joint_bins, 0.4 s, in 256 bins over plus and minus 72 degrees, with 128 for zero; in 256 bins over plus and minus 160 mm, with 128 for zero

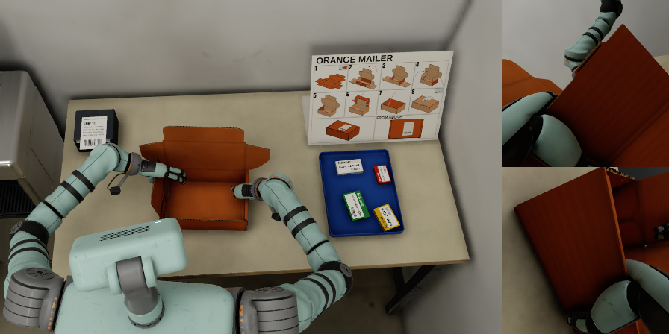R joints 30 38 -35 89 80 -59 -58, 505 -163 20, 47 -5 -88, -3 100 -7, 9, tips 12 27 104, 17 49 105, 4 49 105. L joints 40 32 -36 81 118 -68 -48, 481 52 98, 3 -41 -91, -5 91 -41, 64, tips 13 -1 105, 18 -78 106, 3 -78 106. Torso joints 286. Base. Camera -238 -185 1572, 47 1 -88, 6 -100 3

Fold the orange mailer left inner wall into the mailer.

127 129 128 130 127 128 129 0 128 128 128 128 128 128 128 128 128 133 137 126 140 127 125 143 204 128 128 128 128 128 128 128 128 128 128 128 128 128
